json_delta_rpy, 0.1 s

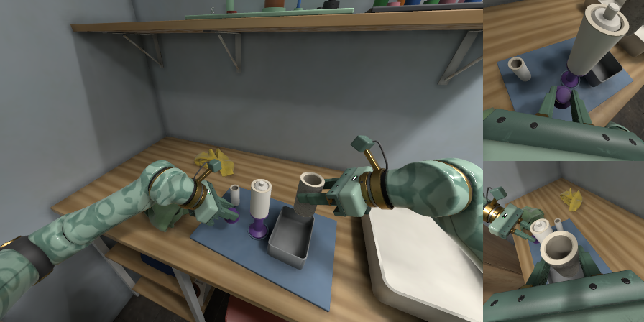R 505 -50 211, 39 71 -59, 88 -48 1, 50. L 478 140 112, 42 -52 -74, -78 -63 0, 27. Base. Camera 164 24 509, 80 22 -56, 26 -96 0

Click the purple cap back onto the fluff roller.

{"right": {"grip": 0.36}, "left": {"position": {"x": -2.0, "y": -4.4, "z": 23.2}, "grip": 0.00}}
